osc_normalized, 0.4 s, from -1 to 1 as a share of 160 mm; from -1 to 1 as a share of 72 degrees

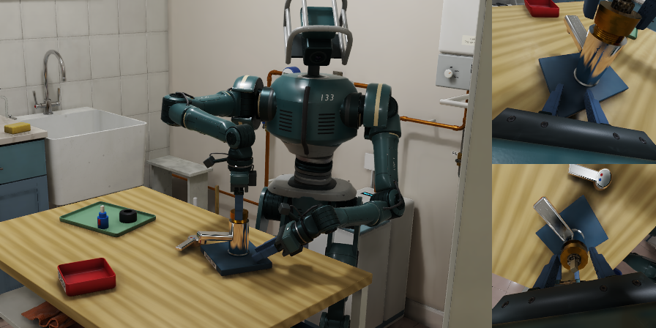R 503 -107 143, 0 -1 -100, -96 -27 0, 57. L 522 -44 36, 8 -84 -54, -100 -9 0, 40. Base. Camera 2095 343 753, -93 -25 -28, -27 96 2

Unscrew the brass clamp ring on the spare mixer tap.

[-0.004, -0.001, -0.003, 0.001, 0.002, -0.003, 0.70, 0.000, 0.000, 0.000, 0.000, 0.000, 0.000, 0.26, 0.000, 0.000, 0.000]
